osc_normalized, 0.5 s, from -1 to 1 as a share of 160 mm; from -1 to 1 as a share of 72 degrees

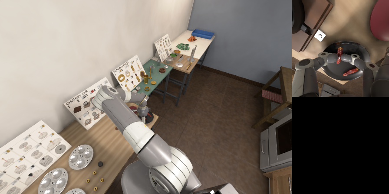R 566 -122 9, -1 0 -100, 93 -37 -1, 7, tips 0 -19 158, 30 125 157, 0 12 160, -30 122 160. Base. Camera 11 122 975, 61 -30 -74, -44 -90 0

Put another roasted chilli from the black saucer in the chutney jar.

[0.000, 0.000, 0.000, 0.000, 0.000, 0.000, 1.00, 0.000, 0.002, -0.009, 0.000, -0.054, 0.046, 0.000, -0.016, -0.019, 0.000, -0.057, 0.050, 0.000, 0.000, 0.000]
